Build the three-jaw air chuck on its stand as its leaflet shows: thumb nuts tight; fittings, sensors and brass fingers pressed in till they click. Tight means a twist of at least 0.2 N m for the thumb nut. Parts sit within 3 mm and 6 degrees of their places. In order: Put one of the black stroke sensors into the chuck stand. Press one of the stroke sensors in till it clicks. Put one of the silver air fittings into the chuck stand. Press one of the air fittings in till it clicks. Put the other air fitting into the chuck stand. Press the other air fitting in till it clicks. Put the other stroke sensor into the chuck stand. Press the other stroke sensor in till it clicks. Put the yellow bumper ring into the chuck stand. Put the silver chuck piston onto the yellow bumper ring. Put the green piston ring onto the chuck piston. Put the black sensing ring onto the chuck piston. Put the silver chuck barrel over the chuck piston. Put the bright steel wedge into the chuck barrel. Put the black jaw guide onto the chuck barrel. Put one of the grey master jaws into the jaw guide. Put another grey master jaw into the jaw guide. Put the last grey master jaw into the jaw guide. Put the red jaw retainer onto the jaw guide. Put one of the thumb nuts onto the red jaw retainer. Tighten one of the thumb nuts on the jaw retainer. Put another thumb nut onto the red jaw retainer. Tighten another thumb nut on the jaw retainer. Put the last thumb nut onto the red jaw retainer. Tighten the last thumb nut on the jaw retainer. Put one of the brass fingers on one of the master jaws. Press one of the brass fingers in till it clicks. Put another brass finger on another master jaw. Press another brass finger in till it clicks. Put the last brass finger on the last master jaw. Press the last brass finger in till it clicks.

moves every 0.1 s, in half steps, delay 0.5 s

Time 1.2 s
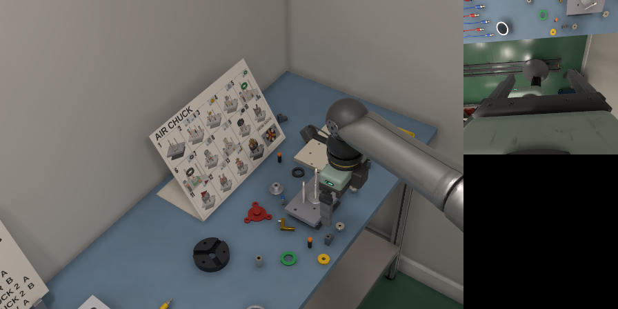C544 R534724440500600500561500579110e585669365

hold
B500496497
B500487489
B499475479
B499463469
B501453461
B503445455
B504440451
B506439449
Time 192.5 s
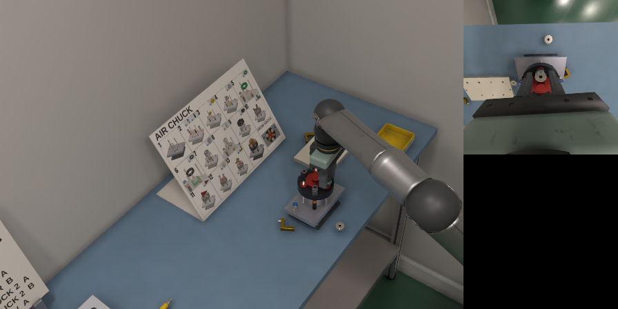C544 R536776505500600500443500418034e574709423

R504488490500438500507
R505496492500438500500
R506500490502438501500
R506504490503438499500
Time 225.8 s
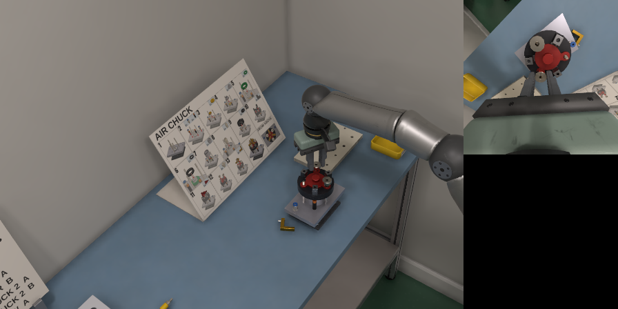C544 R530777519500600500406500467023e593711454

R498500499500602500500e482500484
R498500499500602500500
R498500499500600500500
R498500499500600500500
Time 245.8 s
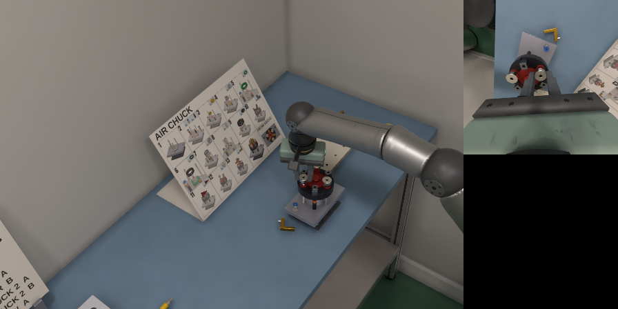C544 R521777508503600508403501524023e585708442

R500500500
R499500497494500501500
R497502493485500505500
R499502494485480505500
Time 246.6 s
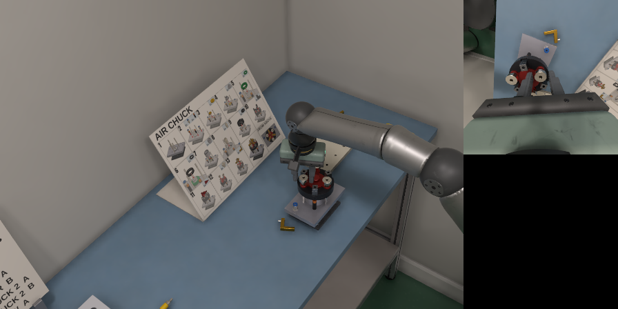C544 R520777508501600503403500524032e585709444

R501500503500468500500
hold
hold
R500500500500500500481
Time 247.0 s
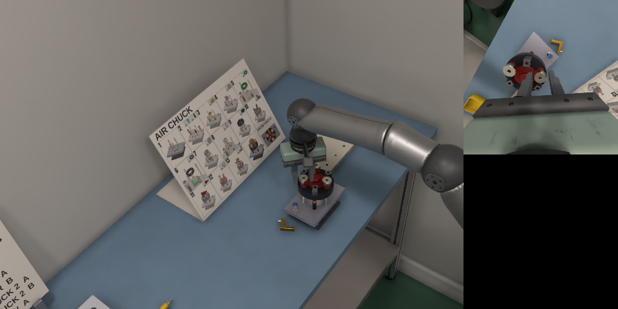C544 R520777507500600500405500469032e587709447

hold
hold
hold
R500500500500524500500
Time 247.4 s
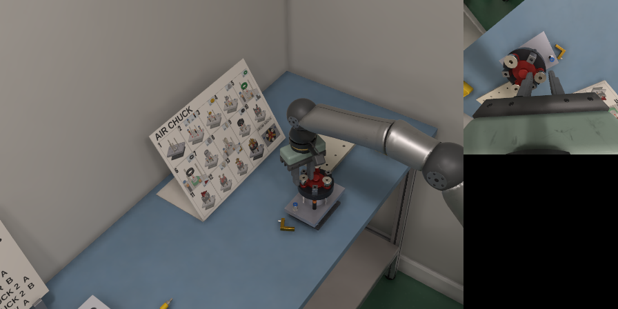C544 R520777507500600500410500456032e587709448

R500500500500566500500
R498500499500594500500
R498500499500600500500
R498500499502600501500e484500481
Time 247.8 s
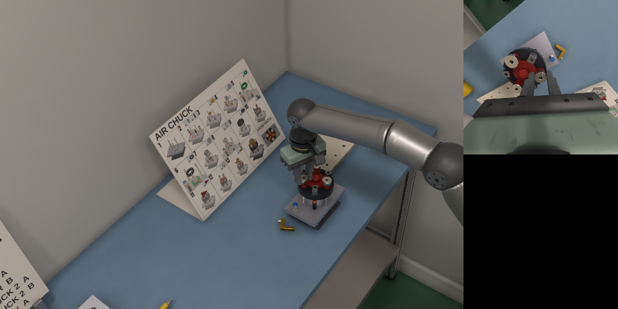C544 R520777507500600500410500456024e587709448

R498500499502602501500
R498500499500602500500
R498500499500602500500
R498500499500602500500
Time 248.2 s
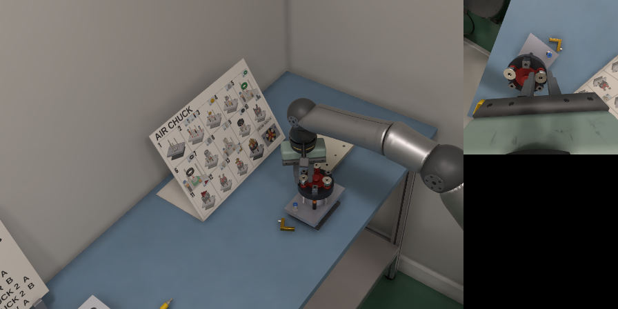C544 R520777507500600500401500517024e586709446

R498500499500602500500
R498500499500600500500
R498500499500600500500e483506482
R498500499502602501500
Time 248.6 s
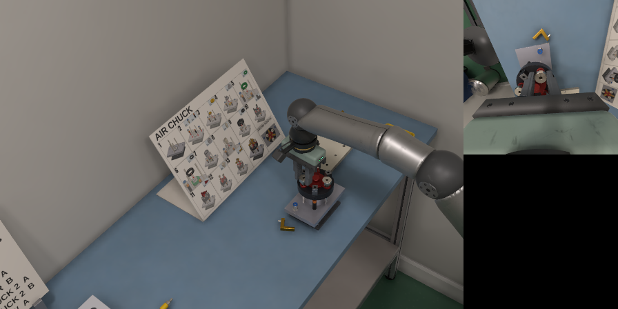C544 R521777507500600500443500582024e582710442

R497500501500602500500
R497500501500602500500
R497500501502602501500
R497498501502602501500
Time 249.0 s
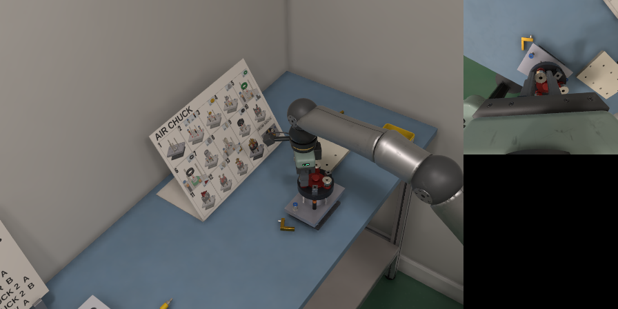C544 R521777507500600500517500598024e579711439

R497498501500602500500e480510483
R499498502500602500500
R499498502502602501500
R499498502502602501500
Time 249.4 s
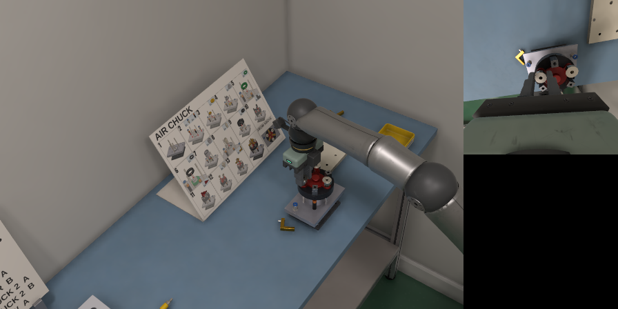C544 R520777507500600500582500557024e576712436

R499498502500602500500
R500498500500602500500
R500498500500602500500e481516486
R500498500500600500500
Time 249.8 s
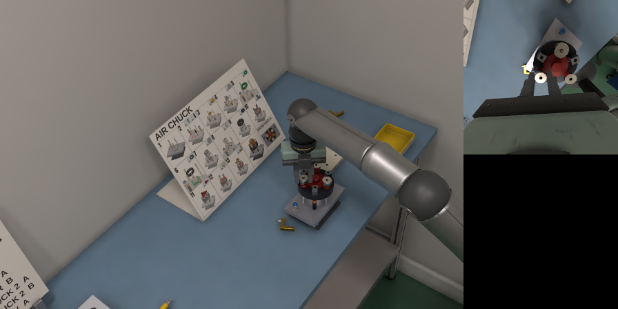C544 R520777507500600500598500481024e572714433

R500498500501600498500
R500498500501602498500
R500498500500602500500
R500498500500578500500
